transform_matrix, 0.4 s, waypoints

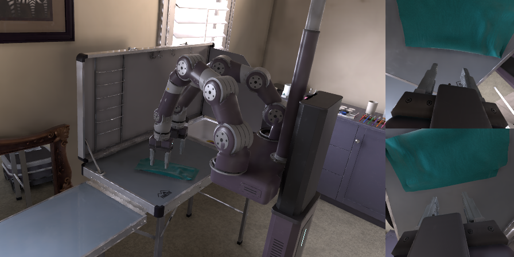R 480 -74 858, -1 0 -100, 94 35 -1, 55. L 432 98 866, -1 0 -100, -94 -35 1, 55. Base. Camera -388 1137 1580, 50 -78 -37, -81 -58 11
right matrix: -0.345 0.938 -0.008 0.480 0.938 0.345 -0.001 -0.074 0.002 -0.007 -1.000 0.858; gripper: 0.055
left matrix: 0.346 -0.938 -0.007 0.432 -0.938 -0.346 0.002 0.098 -0.004 0.006 -1.000 0.866; gripper: 0.055
base: 0.000 0.000 0.000

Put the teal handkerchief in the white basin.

right matrix: -0.369 0.929 -0.008 0.483 0.929 0.369 -0.001 -0.074 0.002 -0.007 -1.000 0.856; gripper: 0.058
left matrix: 0.378 -0.926 -0.006 0.430 -0.926 -0.378 0.002 0.097 -0.004 0.005 -1.000 0.865
